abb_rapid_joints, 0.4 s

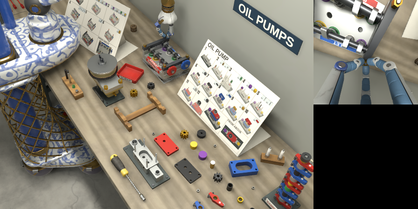R joints 32 56 17 71 -17 56 -97, 595 -223 116, 0 0 -100, 11 99 0, 8, tips 0 -12 146, 10 6 146, -10 6 147. Torso joints 583. Base. Camera -246 -1434 1236, 36 56 -74, 84 -54 1
MoveAbsJ [32.3,56.1,17.2,70.7,-17.2,55.8,-96.5], vmax, fine, tool0;
g_MoveTo 7.5;
Set_thumb [0.0,-12.1,146.3];
Set_index [10.2,6.0,145.8];
Set_middle [-9.6,6.0,146.5];
Set_torso [582.7];
Set_base [0.0,0.0,0.0];

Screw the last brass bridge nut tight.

MoveAbsJ [26.0,54.8,5.7,71.1,-5.4,54.3,-50.5], vmax, fine, tool0;
g_MoveTo 0.0;
Set_thumb [0.0,-0.2,140.1];
Set_index [-4.7,-2.4,136.9];
Set_middle [6.5,-5.0,135.6];
Set_base [0.2,0.0,0.0];
